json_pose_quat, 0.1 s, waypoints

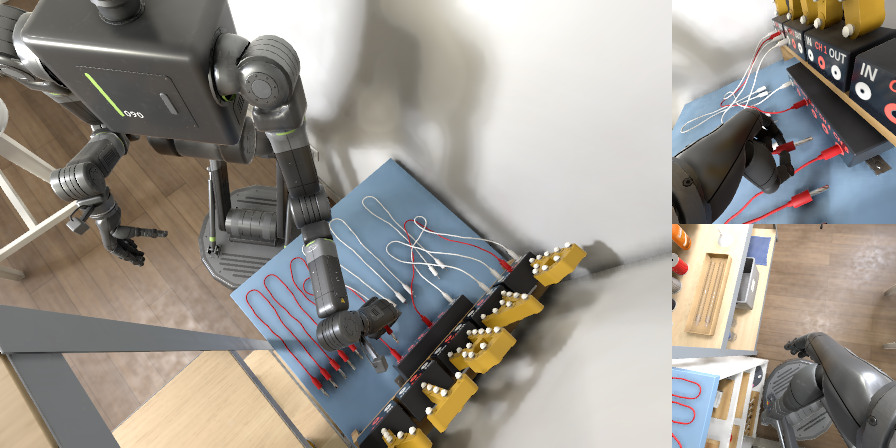R 264 -88 121, 4 69 -72, 53 -62 -58, 96, tips 15 -12 123, 21 106 124, 4 106 125, -13 107 122, -28 104 102. L 380 531 40, 19 25 -95, 75 -66 -2, 1, tips 17 -35 106, 19 -57 108, 7 -45 63, -10 -41 57, -22 -41 51. Base. Camera 449 380 940, -35 -1 -94, -11 99 3
{"right": {"position": [0.264, -0.088, 0.121], "rotation": [0.356, -0.893, -0.249, -0.120], "gripper": 0.096, "thumb": [0.015, -0.012, 0.123], "index": [0.021, 0.106, 0.124], "middle": [0.004, 0.106, 0.125], "ring": [-0.013, 0.107, 0.122], "little": [-0.028, 0.104, 0.102]}, "left": {"position": [0.380, 0.531, 0.040], "rotation": [0.076, -0.899, -0.408, -0.142], "gripper": 0.001, "thumb": [0.017, -0.035, 0.106], "index": [0.019, -0.057, 0.108], "middle": [0.007, -0.045, 0.063], "ring": [-0.010, -0.041, 0.057], "little": [-0.022, -0.041, 0.051]}, "base": [0.000, 0.000, 0.000]}

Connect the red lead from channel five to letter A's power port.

{"left": {"position": [0.349, 0.568, 0.091], "rotation": [0.117, -0.893, -0.413, -0.137], "thumb": [0.019, -0.047, 0.100], "index": [0.020, -0.045, 0.101], "ring": [-0.011, -0.042, 0.056], "little": [-0.021, -0.041, 0.051]}}
